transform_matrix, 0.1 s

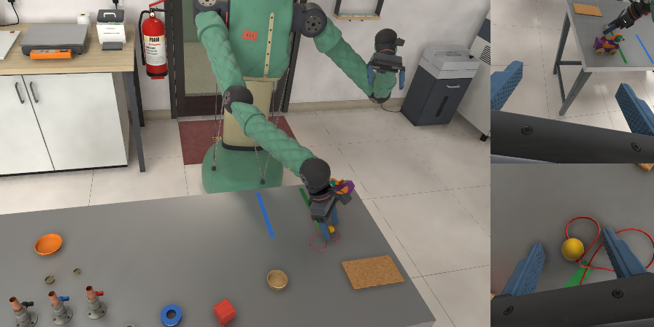R 1076 200 20, 23 39 -89, 86 -51 0, 69. L 576 462 274, 87 -14 -47, -13 -99 5, 110. Camera 1817 -162 899, -76 7 -64, 3 100 7
right matrix: 0.454 0.862 0.226 1.076 0.771 -0.507 0.385 0.200 0.447 0.000 -0.895 0.020; gripper: 0.069
left matrix: 0.473 -0.129 0.871 0.576 -0.017 -0.990 -0.137 0.462 0.881 0.050 -0.471 0.274; gripper: 0.110

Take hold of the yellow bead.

right matrix: 0.454 0.862 0.226 1.076 0.771 -0.508 0.385 0.200 0.447 0.000 -0.895 0.020; gripper: 0.029
left matrix: 0.473 -0.129 0.872 0.576 -0.018 -0.990 -0.137 0.462 0.881 0.049 -0.470 0.274
